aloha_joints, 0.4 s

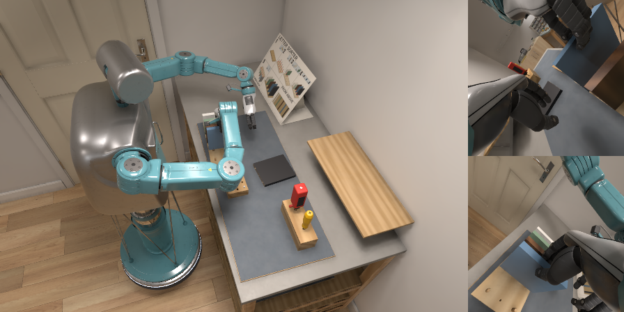R joints 83 11 -81 94 81 -61 -7, 413 106 172, 2 -1 -100, 4 100 -1, 11, tips 16 32 124, 21 57 125, 5 57 125. L joints 80 34 -77 70 114 -65 -76, 560 124 144, 14 -13 -98, 15 98 -11, 30, tips 15 -24 124, 21 -69 125, 4 -70 125. Torso joints 325. Base. Camera 207 -889 1219, 16 61 -78, 97 -26 0
[1.404, 0.592, -1.340, 1.224, 1.992, -1.133, -1.320, 0.32, 0.015, -0.024, 0.124, 0.021, -0.069, 0.125, 0.004, -0.070, 0.125, 1.451, 0.184, -1.413, 1.648, 1.407, -1.061, -0.120, 0.11, 0.016, 0.032, 0.124, 0.021, 0.057, 0.125, 0.005, 0.057, 0.125, 0.325, 0.000, 0.000, 0.000]

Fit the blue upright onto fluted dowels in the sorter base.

[1.404, 0.590, -1.340, 1.220, 1.993, -1.135, -1.323, 0.31, 0.015, -0.024, 0.124, 0.021, -0.070, 0.125, 0.004, -0.069, 0.125, 1.431, 0.183, -1.425, 1.638, 1.393, -1.048, -0.131, 0.00, 0.017, 0.050, 0.117, 0.020, 0.045, 0.120, 0.005, 0.050, 0.122, 0.324, 0.000, 0.000, 0.000]
